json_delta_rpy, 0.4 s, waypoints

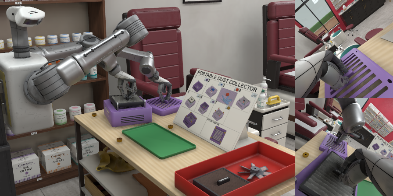R 573 72 126, 0 0 -100, 97 -24 0, 6, tips 17 38 133, 26 61 135, 7 61 135, -11 47 60. L 834 103 50, 0 0 -100, -100 0 0, 6, tips 16 -38 134, 25 -61 135, 6 -60 135, -11 -46 60. Base. Camera -277 -1427 669, 52 80 -31, 84 -55 -1

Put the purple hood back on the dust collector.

{"right": {"position": {"x": -0.7, "y": -1.4, "z": -7.4}, "rotation": {"roll": 0.0, "pitch": 0.0, "yaw": 0.4}, "grip": 0.00, "thumb": {"thumb_x": 0.9, "thumb_y": 22.6, "thumb_z": -8.7}, "index": {"index_x": -2.0, "index_y": -10.9, "index_z": -4.0}, "middle": {"middle_x": -1.2, "middle_y": -11.2, "middle_z": -5.3}, "ring": {"ring_x": 0.0, "ring_y": 0.1, "ring_z": 0.0}}, "left": {"position": {"x": 0.4, "y": 0.4, "z": 0.8}, "grip": 0.00, "thumb": {"thumb_x": 1.0, "thumb_y": -24.1, "thumb_z": -9.1}, "index": {"index_x": -2.1, "index_y": 12.4, "index_z": -4.9}, "middle": {"middle_x": 0.3, "middle_y": 11.1, "middle_z": -5.8}, "ring": {"ring_x": 0.0, "ring_y": -0.3, "ring_z": 0.0}}, "base": {"forward": 0.1, "left": 0.1, "turn_left": 0.0}}
